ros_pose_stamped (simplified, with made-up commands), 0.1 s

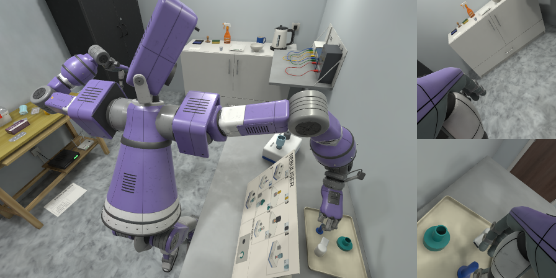R 29 -658 85, 0 0 -100, -100 3 0, 27, tips 15 26 125, 24 68 126, 6 68 125, -10 40 66. L 440 372 307, 0 0 -100, -100 0 0, 96, tips 15 12 123, 21 -106 124, 4 -106 125, -13 -107 122. Base. Camera -438 -383 814, 71 24 -66, 29 -96 -4
right_pose: {position: {x: 0.0295, y: -0.6584, z: 0.0850}, orientation: {x: -0.697, y: 0.717, z: 0.002, w: 0.002}}
right_gripper: {position: 0.0268}
right_thumb: {thumb_x: 0.0152, thumb_y: 0.0260, thumb_z: 0.1247}
right_index: {index_x: 0.0238, index_y: 0.0675, index_z: 0.1256}
right_middle: {middle_x: 0.0061, middle_y: 0.0680, middle_z: 0.1248}
right_ring: {ring_x: -0.0100, ring_y: 0.0401, ring_z: 0.0657}
left_pose: {position: {x: 0.4405, y: 0.3719, z: 0.3071}, orientation: {x: 0.707, y: -0.707, z: 0.000, w: 0.000}}
left_gripper: {position: 0.0960}
left_thumb: {thumb_x: 0.0150, thumb_y: 0.0120, thumb_z: 0.1231}
left_index: {index_x: 0.0211, index_y: -0.1057, index_z: 0.1242}
left_middle: {middle_x: 0.0040, middle_y: -0.1062, middle_z: 0.1253}
left_ring: {ring_x: -0.0126, ring_y: -0.1069, ring_z: 0.1215}
base: {forward: 0.0000, left: 0.0000, turn_left: 0.000}

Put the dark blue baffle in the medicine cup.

right_pose: {position: {x: 0.0268, y: -0.6598, z: 0.0820}, orientation: {x: -0.695, y: 0.719, z: 0.002, w: 0.001}}
right_thumb: {thumb_x: 0.0154, thumb_y: 0.0257, thumb_z: 0.1248}
right_index: {index_x: 0.0238, index_y: 0.0676, index_z: 0.1257}
right_middle: {middle_x: 0.0061, middle_y: 0.0681, middle_z: 0.1247}
right_ring: {ring_x: -0.0100, ring_y: 0.0402, ring_z: 0.0656}
left_pose: {position: {x: 0.4404, y: 0.3723, z: 0.3072}, orientation: {x: 0.707, y: -0.707, z: 0.000, w: 0.000}}
base: {forward: 0.0000, left: -0.0001, turn_left: 0.000}
